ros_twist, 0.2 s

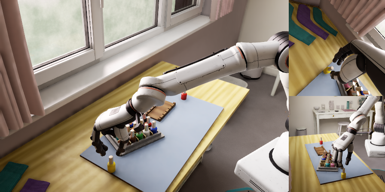R 408 629 109, 0 0 -100, 71 70 0, 34, tips 21 39 177, 34 93 178, 9 94 178, -14 57 94, -31 55 85. Camera -210 923 782, 69 -48 -54, -55 -83 3

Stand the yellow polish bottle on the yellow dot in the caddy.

twist: {linear: {x: -0.002, y: 0.003, z: -0.003}, angular: {x: 0.00, y: 0.00, z: 0.00}}
gripper: {position: 0.034}
thumb: {thumb_x: 0.000, thumb_y: 0.000, thumb_z: 0.000}
index: {index_x: 0.000, index_y: 0.000, index_z: 0.000}
middle: {middle_x: 0.000, middle_y: 0.000, middle_z: 0.000}
ring: {ring_x: 0.000, ring_y: 0.000, ring_z: 0.000}
little: {little_x: 0.000, little_y: 0.000, little_z: 0.000}
